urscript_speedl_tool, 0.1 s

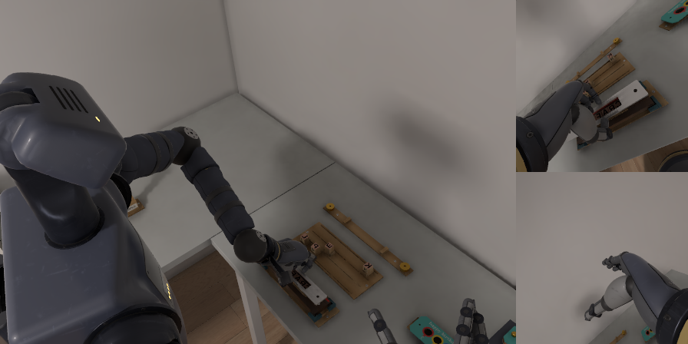R 147 573 332, 9 -3 100, 98 -20 -9, 96, tips 15 -12 123, 21 106 124, 4 106 125, -13 107 122, -28 104 102. L -17 1006 706, 0 100 0, -81 0 -58, 19, tips 17 -22 107, 17 -68 108, 7 -45 63, -10 -42 56, -22 -41 51. Camera 1878, -8 67 74, 99 12 0

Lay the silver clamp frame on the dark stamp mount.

speedl(in_tool([0.000, 0.000, 0.000, 0.00, 0.00, 0.00]), a=5) # right
rq_move(0) # right
set_thumb([0.000, 0.000, 0.000]) # right
set_index([0.000, 0.000, 0.000]) # right
set_middle([0.000, 0.000, 0.000]) # right
set_ring([0.000, 0.000, 0.000]) # right
set_little([0.000, 0.000, 0.000]) # right
speedl(in_tool([0.003, -0.006, 0.020, -0.03, -0.03, 0.00]), a=5) # left
rq_move(244) # left
set_thumb([0.000, 0.000, 0.000]) # left
set_index([0.000, 0.000, 0.000]) # left
set_middle([0.000, 0.000, 0.000]) # left
set_ring([0.000, 0.000, 0.000]) # left
set_little([0.000, 0.000, 0.000]) # left
